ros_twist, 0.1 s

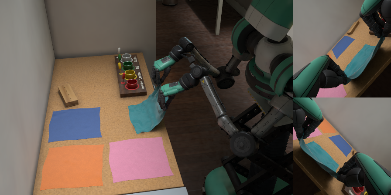R 486 -214 924, 20 0 -98, 95 24 19, 0, tips 14 42 125, 21 51 126, 4 48 126, -12 47 121, -28 49 109. L 490 -40 916, 19 1 -98, -95 24 -18, 0, tips 13 -40 126, 19 -50 125, 4 -47 126, -13 -47 121, -27 -48 110. Base. Camera 732 1127 1763, -11 -82 -56, -99 15 -1

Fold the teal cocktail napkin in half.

right_twist: {linear: {x: 0.032, y: 0.005, z: -0.049}, angular: {x: 0.00, y: 0.19, z: 0.00}}
right_gripper: {position: 0.000}
right_thumb: {thumb_x: 0.000, thumb_y: 0.000, thumb_z: 0.000}
right_index: {index_x: 0.000, index_y: 0.000, index_z: 0.000}
right_middle: {middle_x: 0.000, middle_y: 0.000, middle_z: 0.000}
right_ring: {ring_x: 0.000, ring_y: 0.000, ring_z: 0.000}
right_little: {little_x: 0.000, little_y: 0.000, little_z: 0.000}
left_twist: {linear: {x: 0.004, y: 0.006, z: -0.048}, angular: {x: 0.00, y: 0.15, z: 0.00}}
left_gripper: {position: 0.000}
left_thumb: {thumb_x: 0.000, thumb_y: 0.000, thumb_z: 0.000}
left_index: {index_x: 0.000, index_y: 0.000, index_z: 0.000}
left_middle: {middle_x: 0.000, middle_y: 0.000, middle_z: 0.000}
left_ring: {ring_x: 0.000, ring_y: 0.000, ring_z: 0.000}
left_little: {little_x: 0.000, little_y: 0.000, little_z: 0.000}
cmd_vel: {linear: {x: 0.000, y: 0.000}, angular: {z: 0.00}}
